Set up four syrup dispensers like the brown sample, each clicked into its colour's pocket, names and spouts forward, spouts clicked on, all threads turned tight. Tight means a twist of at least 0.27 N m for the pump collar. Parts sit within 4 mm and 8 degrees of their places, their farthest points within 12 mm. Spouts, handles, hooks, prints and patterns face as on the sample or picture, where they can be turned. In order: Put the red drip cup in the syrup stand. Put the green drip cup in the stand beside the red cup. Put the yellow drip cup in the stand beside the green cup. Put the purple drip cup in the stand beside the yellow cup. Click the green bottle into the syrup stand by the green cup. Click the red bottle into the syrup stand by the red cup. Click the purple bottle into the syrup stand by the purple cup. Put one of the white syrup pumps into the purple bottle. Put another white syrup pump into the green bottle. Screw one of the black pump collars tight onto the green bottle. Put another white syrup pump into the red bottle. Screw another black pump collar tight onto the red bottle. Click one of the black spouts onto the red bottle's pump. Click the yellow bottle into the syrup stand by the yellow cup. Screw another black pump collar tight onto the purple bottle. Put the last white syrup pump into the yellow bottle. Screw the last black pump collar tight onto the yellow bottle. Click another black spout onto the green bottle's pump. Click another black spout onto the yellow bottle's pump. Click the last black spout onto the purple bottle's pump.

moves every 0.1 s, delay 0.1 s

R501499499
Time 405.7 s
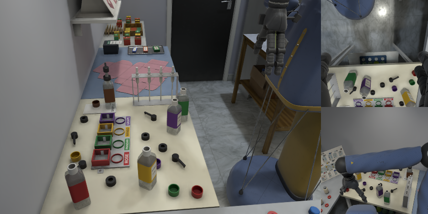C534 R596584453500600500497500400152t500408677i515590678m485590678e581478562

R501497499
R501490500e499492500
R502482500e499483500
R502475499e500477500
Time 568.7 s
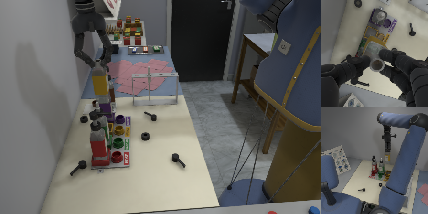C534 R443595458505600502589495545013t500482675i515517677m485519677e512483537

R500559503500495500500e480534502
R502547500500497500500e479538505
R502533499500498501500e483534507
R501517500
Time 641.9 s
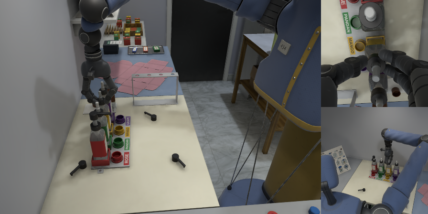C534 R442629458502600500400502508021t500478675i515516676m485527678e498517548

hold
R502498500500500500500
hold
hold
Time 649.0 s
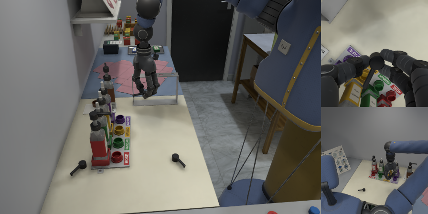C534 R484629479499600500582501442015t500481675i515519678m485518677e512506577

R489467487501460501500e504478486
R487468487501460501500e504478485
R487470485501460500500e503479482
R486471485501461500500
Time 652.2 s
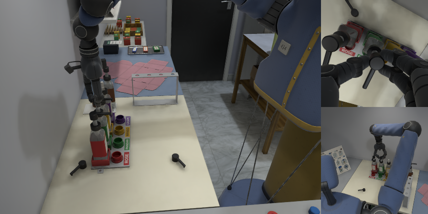C534 R444618438497600505457495590015t500481675i515519678m485518677e504495522

R501514500
R501512500
R501512500
hold
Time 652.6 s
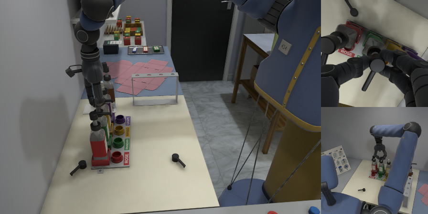C534 R444621438497600505457495590012t500483674i515518676m485517676e503497522

hold
R501510500
R501512500
R501512500
hold
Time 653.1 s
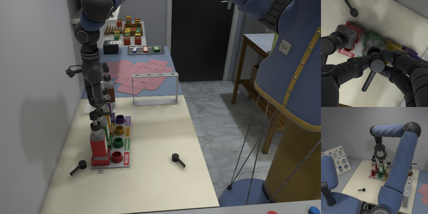C534 R444621438497600505457494590012t500483674i515518676m485517676e503497521

hold
hold
R501502500
R501496500
R501496500
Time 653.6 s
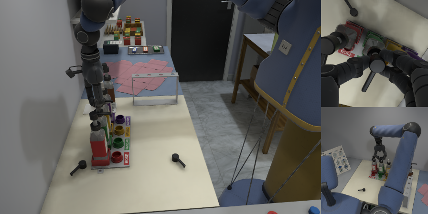C534 R444621438497600505457494590012t500483674i515518676m485517676e503497522

R501496500
hold
hold
hold
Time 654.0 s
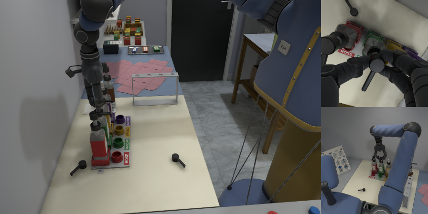C534 R444621438497600505457495590013t500482675i515518677m485517676e503497522

R501498499t500513494i500489496m500490496
R501499499t500501500i500499500m500499500
Rt500499500i500501500m500501500
R501496499t500498500i500503500m500503500
R501489499t500497500i500504500m500504500
R501480499t500495500i500505500m500506500
R504468499500501500500t500494501i500505501m500506501
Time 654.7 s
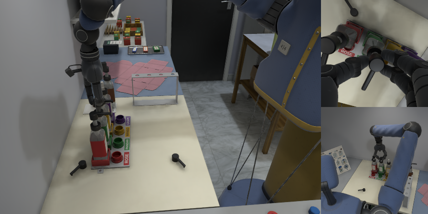C534 R443618438497600505457495590022t500478675i515522677m485522677e504495522

R511461497500503500500t500495501m500505501
R530467492500508500500
R549481487500512500500m500501500
R559500484500516499500i500501500e500500507
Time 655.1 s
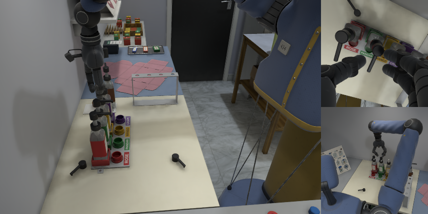C534 R451605436497600504464495593031t500473676i515526678m485527678e508488526

R561515483499518499500e495508504
R563523482499519499500e492514502
R562524483499520499500e491517500
R562524483499521499500e490519496
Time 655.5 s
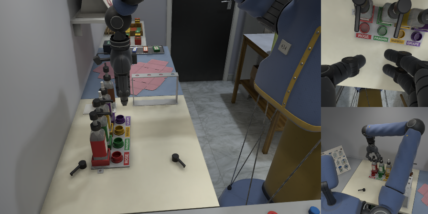C534 R476611429498600504490496599032t500472676i515527678m485527678e506491527

R562525484499522499500e489520493
R560530484499522499500
R556537486499521499500
R546545487499519498500
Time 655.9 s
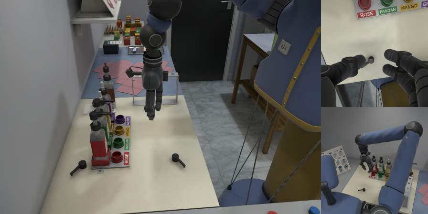C534 R501623423498600503521498598032t500472676i515527678m485527678e501500522

R539552489499519498500e484539481
R528557493499517499500
R520558496499515500500
R510547498499510500500
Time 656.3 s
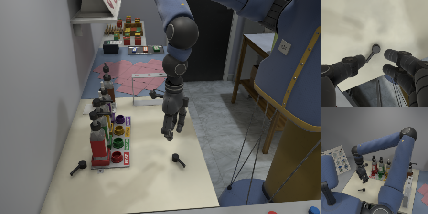C534 R515646419500600502545498589032t500472676i515527678m485527678e495517514

R504535499500506500500
R502517499
Re499503500
hold
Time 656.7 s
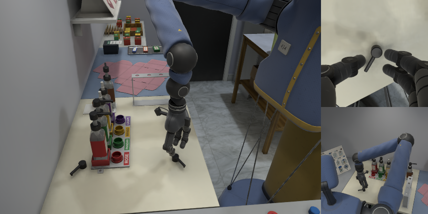C534 R517659419501600502553498585032t500472676i515527678m485527678e493524511

R501498500500500500500
R500501500
R500512501
R501523503
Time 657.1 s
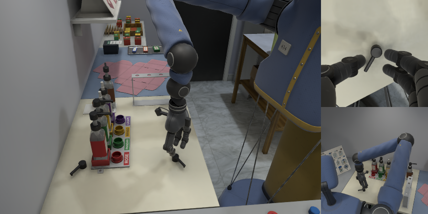C534 R517659419501600501552498585032t500472676i515527678m485527678e493525511

R501528502
R501525501
R502516500
hold
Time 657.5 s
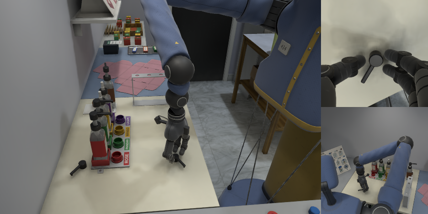C534 R517670420501600502552498585032t500472676i515527678m485527678e491533510

hold
hold
Rt500508500i500492500m500492500
R500498499t500511500i500488500m500489500
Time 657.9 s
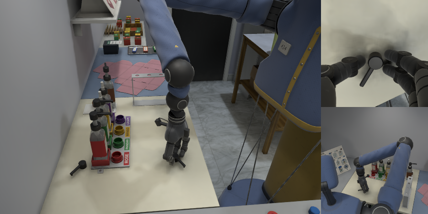C534 R517671420501600501552498585032t500473676i515527678m485527678e491533510

Rt500507500i500493500m500493500
Rt500507497i500494498m500495498
Rt500518491i500487494m500487494
R501498499t500528485i500478490m500479490
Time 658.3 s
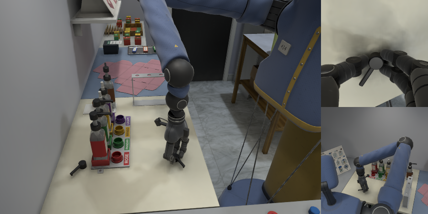C534 R517670420501600501552498585017t500480676i515519678m485520678e491533510

R501490500t500527486m500478490e501492503
R498480501500498501500t500527487i500477491m500477491
R490468505500495501500
R481459510500491500500
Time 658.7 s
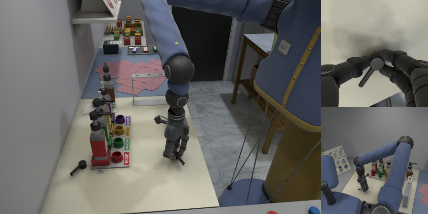C534 R515665420500600501551499586014t500482675i515518677m485519677e492527513

R471453515500487500500
R465452518500484500500e510465532
R461452520501483500500e512464530
R459453521501481500500e513466527
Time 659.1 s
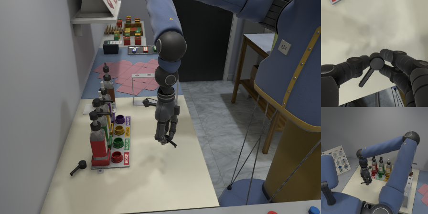C534 R503647427500600501533499594014t500482675i515518678m485519677e496512526

R458455521501480500500
R459457522501480500500
R458457522502479501500
R457458522502479501500
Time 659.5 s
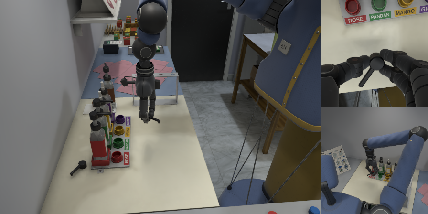C534 R485628437500600502504498600014t500482675i515518678m485519677e502500536

R457459522501480501500e514476512
R457459523501481500500e514477510
R454462525501481500500e512480506
R451469525502481501500
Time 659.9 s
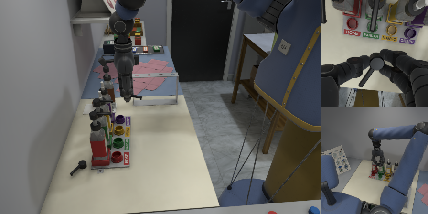C534 R466611447499600503476497597014t500482675i515518678m485519677e509489541

R450485526502483501500
R452500525501486501500
R463512520501490501500
R478516512501493501500
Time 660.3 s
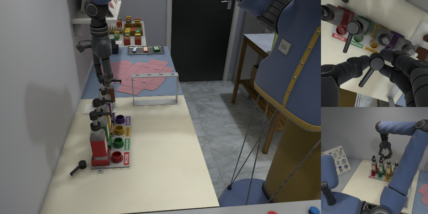C534 R445607458499600504454496589014t500482675i515518678m485519677e509489541

R493511504
hold
hold
R502499499
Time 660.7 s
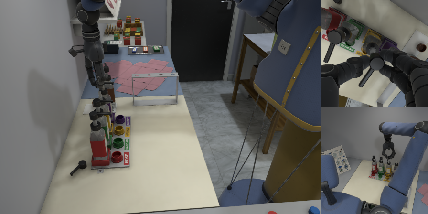C534 R442611460498600504450495587014t500482675i515518678m485519677e508491540

hold
hold
hold
R502499499
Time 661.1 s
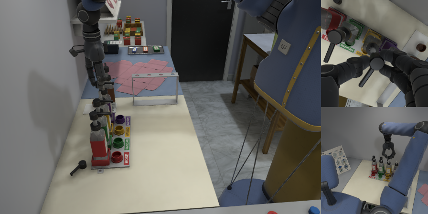C534 R442611460498600505451495587014t500482675i515518678m485519677e508491540

hold
Ri500477490m500477490
hold
hold
R502505498500496501500
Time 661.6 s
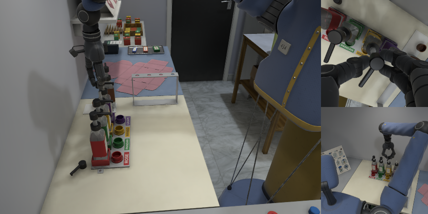C534 R442611460498600505451495587014t500482675i515518678m485519677e508491540

R502510496500493501500
R502513496500494501500
R501511497
R501506499
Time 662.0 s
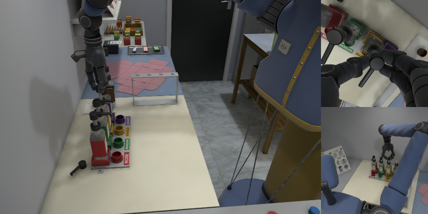C534 R442617459496600504444494583014t500482675i515518678m485519677e506493540

hold
hold
R502507500e493513500
R502516499e489524503
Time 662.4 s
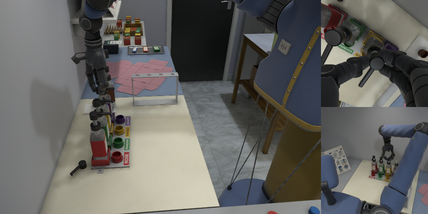C534 R442618459496600504445494583014t500482675i515518678m485519677e506495540

R501518500e489524502
R501519500
R501518500
hold
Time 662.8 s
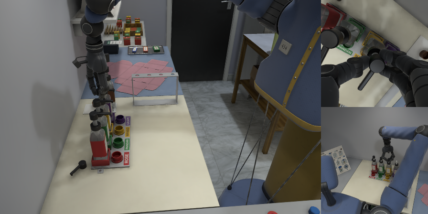C534 R442622459496600504445494583012t500482675i515517676m485517676e503500541

hold
R501502500
R501497500
R501496500
hold
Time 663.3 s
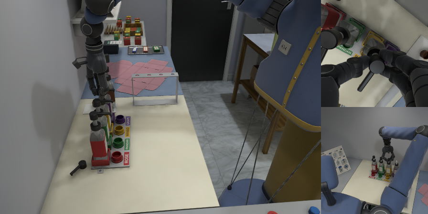C534 R442621459496600504445495583012t500482675i515517677m485516676e504499542

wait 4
R501496499
hold
hold
hold
R501498499t500515494i500489496m500490496
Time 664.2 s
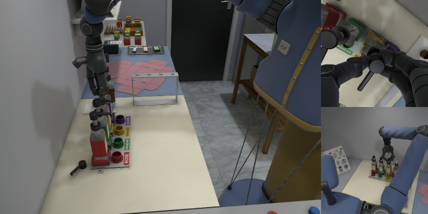C534 R442621459496600504445495583014t500481675i515517677m485517676e504499542

R501499499t500500499i500499500m500499500
R501498499t500499500i500501500m500501500
R501496499t500498500i500503500m500503500
R501489499t500497500i500504500m500504500
R501479498t500495500i500506500m500506500
R501467495t500494501i500506501m500507501
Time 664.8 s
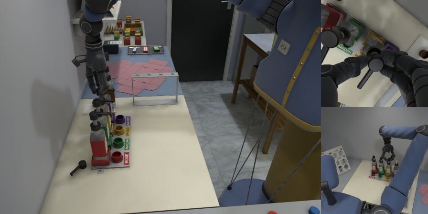C534 R442617459496600504445495583023t500476676i515522677m485522677e505497542

R499461488500501500500
R493464469m500503501
R487475449500501499500
R484490438500502499500i500501500
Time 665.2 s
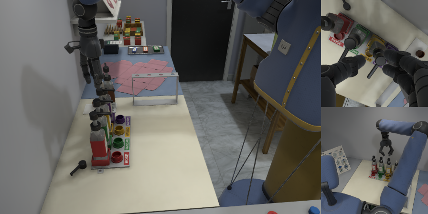C534 R438603447497600504446495584032t500472676i515526678m485527678e506492530

R483501436
R484515440500502500500
R486529446499502500500
R490545459499502501500
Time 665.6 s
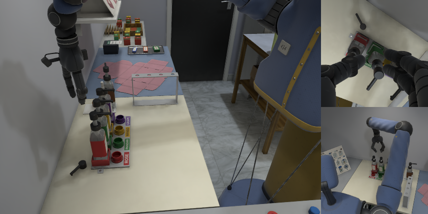C534 R431609422499600503448497585032t500472676i515527678m485527678e502500503

R493556471499502501500
R496563482499502501500
R498567489498502501500
R499566493498502501500e488543492
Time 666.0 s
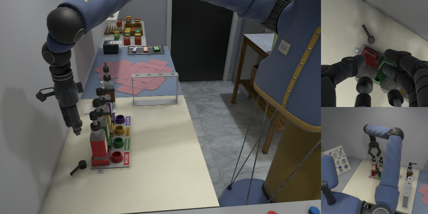C534 R428635412499600503451497587032t500472676i515527678m485527678e497518493

R500563495499502501500
R501551496
R501536498
R501518500
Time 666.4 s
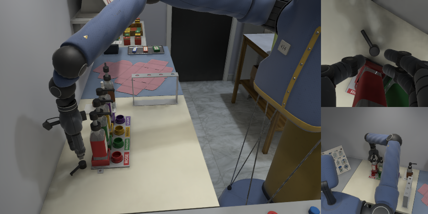C534 R428657410499600502452498588032t500472676i515527678m485527678e494531490

hold
R502499500499500500500
hold
R501501500
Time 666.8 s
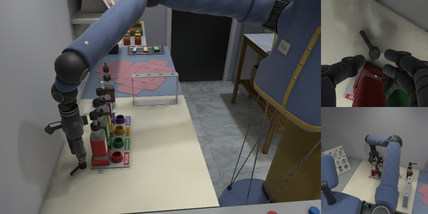C534 R428658411499600501452499588032t500472676i515527678m485527678e494532491

R502511499
R503523499
R503529499
R502527500
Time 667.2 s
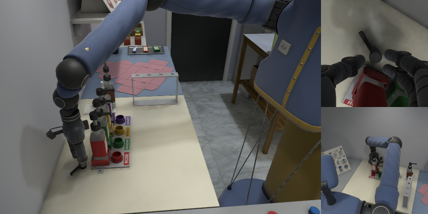C534 R428667410499600501452499588032t500472676i515527678m485527678e493537490

R502515500
hold
hold
hold
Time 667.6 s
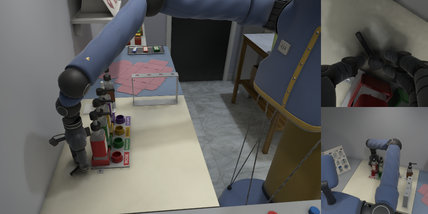C534 R428671411499600501452499588032t500472676i515527678m485527678e493540490

hold
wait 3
R501497500
hold
hold
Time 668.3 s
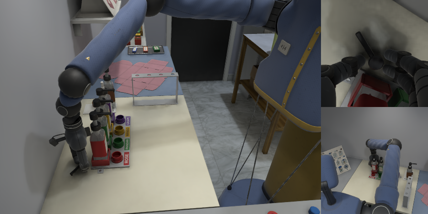C534 R428671411499600501452499588032t500472676i515527678m485527678e493540490

hold
R502499499t500508500i500491500m500492500
R502500499500501500500t500512500i500488500m500489500
Rt500508500i500493500m500493500
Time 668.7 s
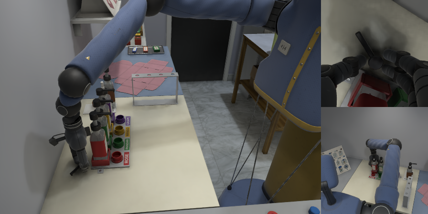C534 R428671410499600501453499588020t500478677i515520679m485521678e493540490

Rt500508497i500494497m500494498
Rt500518491i500485493m500487494
R501497499t500527486i500478490m500480491
R501488499m500479491
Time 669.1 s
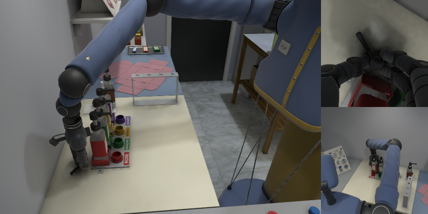C534 R428671410499600501453499588015t500481675i515519678m485519677e493540490

R502477499t500526486i500477490
R502461500m500479491
R502448501t500526487
R501436503
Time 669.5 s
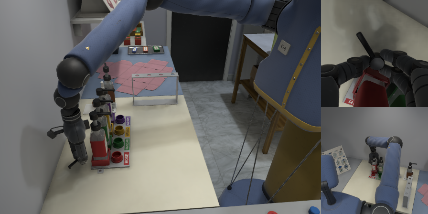C534 R428656411499600501453499588014t500482675i515519678m485519677e494530492

R502434506501501499500
R503436510500509499500
R503442512500519500500
R504452514500529500500
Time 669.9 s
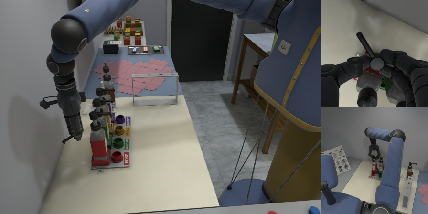C534 R429631415499600500465499594014t500482675i515519678m485519677e497515499

R504459514500537499500e502489513
R504466515499540499500e504484512
R504468516499541500500e504484514
R505471518500541500500e505484514
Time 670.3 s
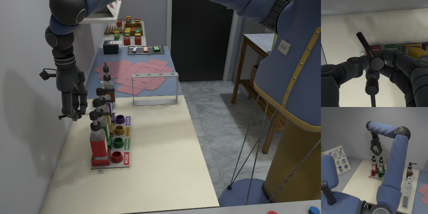C534 R430615421499600500520501598014t500482675i515519678m485519677e499507507

R505475519500541499500e505487516
R504477520499541500500e505485515
R505480521499541500500e504488518
R505482522499540499500e505487518
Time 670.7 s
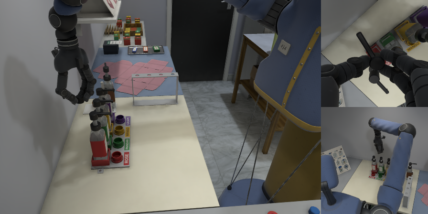C534 R432606430498600499571502570014t500482675i515519678m485519677e501500516

R506484523499540499500e502494520
R505485523499541499500e504492519
R505488524499541499500e504494520
R506488523499540499500e503495520
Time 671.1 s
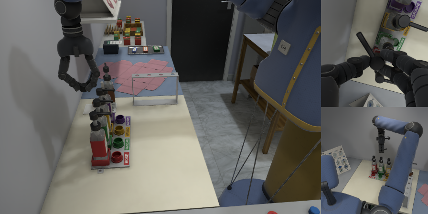C534 R434601440499600498598502518014t500482675i515519678m485519677e504495527

R506489524500540499500e504494520
R506489524500540499500e503497521
R505489524499540499500e504497521
R506490525499541499500e506496522
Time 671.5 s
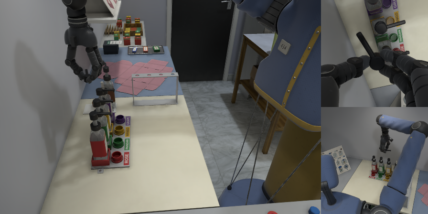C534 R435597450498600498592501461014t500482675i515519678m485519677e506492537

R506491526499541499500t500525488m500478490e504500523
R506493527499540498500e503502525
R506496527499540498500e506498523
R507500528499540498500e504503525
